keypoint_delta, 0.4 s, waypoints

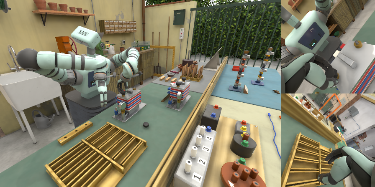R -200 331 584, -12 99 -8, 28 -4 -96, 38, tips 12 14 104, 20 64 105, 5 65 105. L -124 361 774, 0 100 0, 73 0 -68, 27, tips 14 -19 104, 19 -59 105, 5 -60 105. Base. Camera 537, -1 44 90, 100 3 0

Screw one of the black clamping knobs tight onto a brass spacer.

R500500500501499496498500505t500500500i500501500m500499500 L497497499489500510513500492t500491498i500504499m500504499 B500500500
